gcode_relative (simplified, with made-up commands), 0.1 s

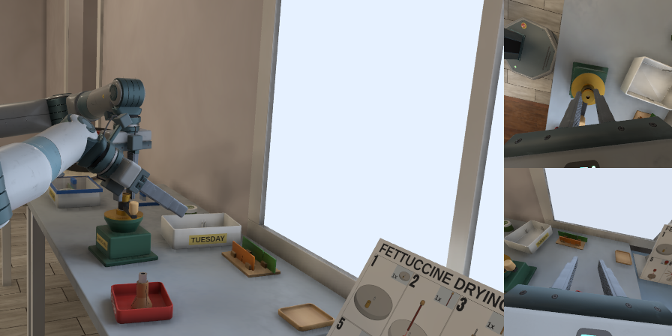R 686 -223 206, 79 20 -57, 25 -97 0, 50. L 620 60 160, 0 0 -100, 85 52 0, 29. Base. Camera 437 -1352 514, 34 92 -18, 94 -33 7

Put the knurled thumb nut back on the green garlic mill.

T2 G91 G1 X0.0 Y0.1 Z-0.5 A0.0 B0.0 C1.5 S39.9
